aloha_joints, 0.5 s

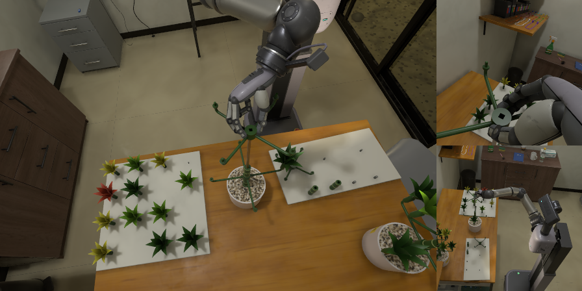R joints 131 52 63 84 64 89 -53, 603 -348 436, 59 -1 -81, 0 -100 2, 18, tips 13 22 104, 20 52 105, 6 54 106, -8 36 47. Torso joints 843. Base. Camera 827 -409 807, -48 -1 -88, 13 99 -9
[2.288, 0.899, 1.099, 1.473, 1.113, 1.553, -0.923, 0.23, 0.013, 0.022, 0.104, 0.020, 0.052, 0.105, 0.006, 0.054, 0.106, -0.008, 0.036, 0.047, 0.843, 0.000, 0.000, 0.000]

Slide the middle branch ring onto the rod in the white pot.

[2.281, 0.905, 1.094, 1.488, 1.107, 1.547, -0.907, 0.04, 0.014, 0.031, 0.102, 0.019, 0.049, 0.104, 0.006, 0.049, 0.104, -0.008, 0.036, 0.048, 0.843, 0.000, 0.000, 0.000]
